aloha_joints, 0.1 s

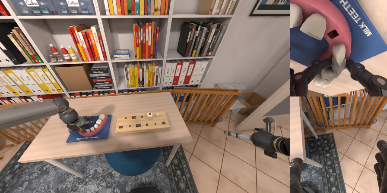R joints 22 134 -75 139 8 -16 -166, 356 -529 962, 67 -14 -73, -15 -99 5, 126, tips 0 -75 145, 23 74 147, 0 74 147, -23 74 147. L joints 93 59 -117 99 -62 -25 83, 557 436 807, 28 27 -92, -70 72 0, 22, tips 0 20 145, 23 -87 141, 0 -19 147, -23 -87 140. Torso joints 701. Base. Camera 137 -7 1441, 75 -5 -66, -7 -100 0
[1.622, 1.029, -2.044, 1.727, -1.089, -0.435, 1.443, 0.17, 0.000, 0.020, 0.145, 0.023, -0.087, 0.141, 0.000, -0.019, 0.147, -0.023, -0.087, 0.140, 0.379, 2.344, -1.303, 2.433, 0.141, -0.274, -2.895, 1.00, 0.000, -0.075, 0.145, 0.023, 0.074, 0.147, 0.000, 0.074, 0.147, -0.023, 0.074, 0.147, 0.701, 0.000, 0.000, 0.000]

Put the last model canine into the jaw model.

[1.625, 1.031, -2.042, 1.729, -1.093, -0.434, 1.444, 0.20, 0.000, 0.022, 0.145, 0.023, -0.087, 0.141, 0.000, -0.020, 0.147, -0.023, -0.088, 0.140, 0.379, 2.345, -1.303, 2.434, 0.142, -0.273, -2.895, 1.00, 0.000, -0.075, 0.145, 0.023, 0.074, 0.147, 0.000, 0.074, 0.147, -0.023, 0.074, 0.147, 0.701, 0.000, 0.000, 0.000]
